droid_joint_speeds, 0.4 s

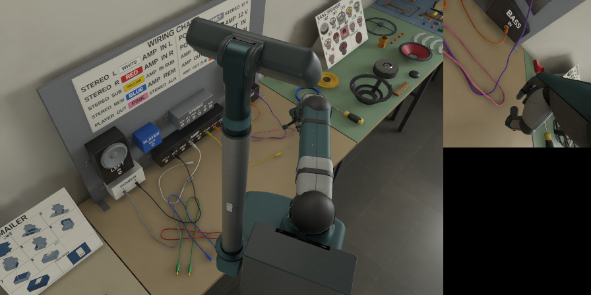R joints -13 78 63 0 -25, 753 157 62, 13 -23 -96, 85 53 -1, 11, tips 18 29 106, 17 65 108, 6 44 74. Torso joints 803. Base. Camera -473 30 1326, 59 24 -77, 38 -93 0

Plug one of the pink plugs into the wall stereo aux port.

[0.03, 0.17, -0.20, 0.02, -0.01, 0.88, 0.000, 0.000, 0.000, 0.000, 0.000, 0.000, 0.000, 0.000, 0.000, 0.000, 0.000, 0.000, 0.000]
